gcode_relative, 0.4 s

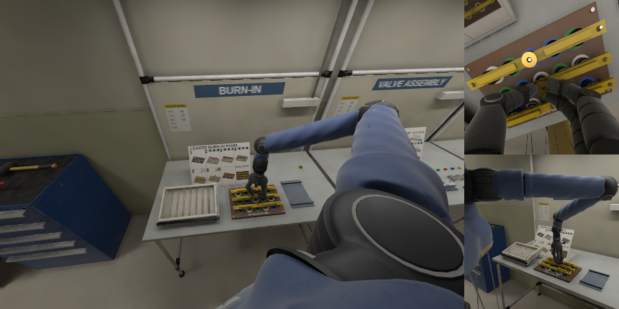R 508 -523 80, -1 0 -100, -84 -55 1, 16, tips 0 -20 176, 15 19 178, -15 19 179. Base. Camera 123 -60 889, 62 -45 -64, -59 -81 0

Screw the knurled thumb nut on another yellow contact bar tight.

G91 G1 X0.7 Y-1.6 Z-0.3 A-0.4 B0.1 C-41.0 S0.0
M100 (thumb) 0.0 4.0 -2.0
M100 (index) 0.0 -3.3 -1.1
M100 (middle) 0.0 -2.1 -2.2
